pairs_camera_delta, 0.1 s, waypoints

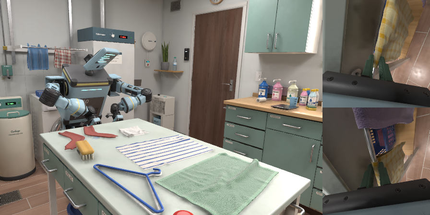R -429 203 1644, 49 82 -29, -50 54 68, 14. L -308 187 1745, 29 84 -46, -50 54 68, 14. Base. Camera 1300, 3 -98 -20

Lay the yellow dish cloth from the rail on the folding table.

R: position x=-2 y=-3 z=+4 rotation rx=+0.4 ry=-0.3 rz=+0.3 grip=-2 | L: position x=-2 y=-4 z=+1 rotation rx=+0.1 ry=+0.1 rz=+0.0 grip=-2 | base forward=+0 left=+0 turn_left=+0.0
